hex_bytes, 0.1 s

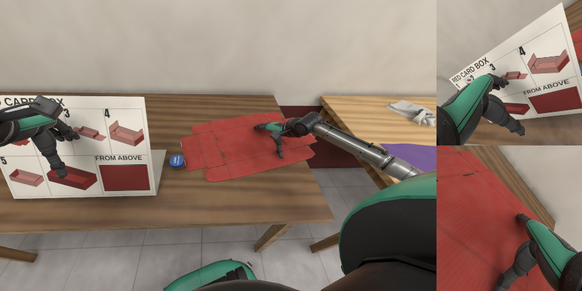R 233 510 473, 2 100 1, -41 0 91, 96, tips 16 -37 105, 26 139 101, 14 148 107, -17 141 102, -31 125 83. L -347 317 248, 0 100 0, 34 0 -94, 96, tips 15 12 123, 21 -106 124, 4 -106 125, -13 -107 122, -28 -104 102. Base. Head -20 42. Camera 1306, 3 74 67, 100 -4 0

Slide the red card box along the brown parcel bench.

7DC7E9801800800800000800800800800800800800800800800800800800800800800800800800800800000800800800800800800800800800800800800800800800800800800800800
